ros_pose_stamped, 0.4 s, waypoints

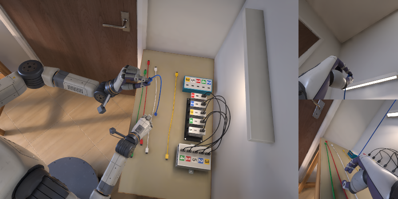R 549 -306 832, 51 4 -86, 85 -15 50, 28, tips 15 25 124, 24 68 125, 6 69 125, -10 40 66, -21 39 59. L 554 -299 1275, 35 -92 18, -15 -25 -96, 0, tips 17 -38 124, 18 -56 126, 7 -45 62, -10 -43 56, -22 -42 51. Base. Camera 207 -480 2000, 37 17 -91, 50 -86 4
right_pose: {position: {x: 0.5491, y: -0.3055, z: 0.8317}, orientation: {x: 0.727, y: 0.633, z: 0.213, w: 0.159}}
right_gripper: {position: 0.0284}
right_thumb: {thumb_x: 0.0151, thumb_y: 0.0251, thumb_z: 0.1241}
right_index: {index_x: 0.0236, index_y: 0.0683, index_z: 0.1252}
right_middle: {middle_x: 0.0065, middle_y: 0.0688, middle_z: 0.1248}
right_ring: {ring_x: -0.0097, ring_y: 0.0405, ring_z: 0.0657}
right_little: {little_x: -0.0214, little_y: 0.0389, little_z: 0.0594}
left_pose: {position: {x: 0.5543, y: -0.2995, z: 1.2753}, orientation: {x: -0.189, y: 0.612, z: -0.766, w: 0.054}}
left_gripper: {position: 0.0000}
left_thumb: {thumb_x: 0.0166, thumb_y: -0.0379, thumb_z: 0.1244}
left_index: {index_x: 0.0178, index_y: -0.0556, index_z: 0.1261}
left_middle: {middle_x: 0.0065, middle_y: -0.0451, middle_z: 0.0625}
left_ring: {ring_x: -0.0103, ring_y: -0.0428, ring_z: 0.0559}
left_little: {little_x: -0.0219, little_y: -0.0417, little_z: 0.0511}
base: {forward: 0.0000, left: 0.0000, turn_left: 0.000}

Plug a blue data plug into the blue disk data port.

right_pose: {position: {x: 0.5636, y: -0.3068, z: 0.8149}, orientation: {x: 0.659, y: 0.686, z: 0.090, w: 0.295}}
right_gripper: {position: 0.0303}
right_thumb: {thumb_x: 0.0151, thumb_y: 0.0241, thumb_z: 0.1241}
right_index: {index_x: 0.0236, index_y: 0.0693, index_z: 0.1252}
right_middle: {middle_x: 0.0065, middle_y: 0.0698, middle_z: 0.1248}
right_ring: {ring_x: -0.0097, ring_y: 0.0405, ring_z: 0.0667}
right_little: {little_x: -0.0215, little_y: 0.0393, little_z: 0.0596}
left_pose: {position: {x: 0.5543, y: -0.2994, z: 1.2753}, orientation: {x: -0.187, y: 0.614, z: -0.765, w: 0.059}}
left_thumb: {thumb_x: 0.0207, thumb_y: -0.0603, thumb_z: 0.1151}
left_index: {index_x: 0.0200, index_y: -0.0327, index_z: 0.1157}
left_middle: {middle_x: 0.0065, middle_y: -0.0451, middle_z: 0.0631}
left_ring: {ring_x: -0.0098, ring_y: -0.0414, ring_z: 0.0572}
left_little: {little_x: -0.0212, little_y: -0.0408, little_z: 0.0521}
